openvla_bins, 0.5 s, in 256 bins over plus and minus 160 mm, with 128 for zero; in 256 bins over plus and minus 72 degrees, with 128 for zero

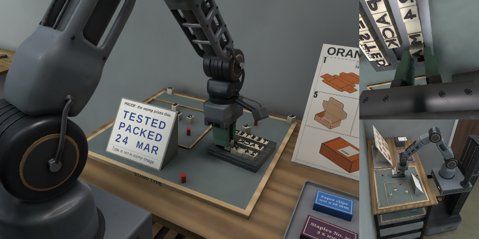R 110 46 777, 7 90 43, -59 38 -71, 19. Base. Camera 469, 0 -88 -47

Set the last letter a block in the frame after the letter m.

129 135 131 128 128 128 36 128 128 128
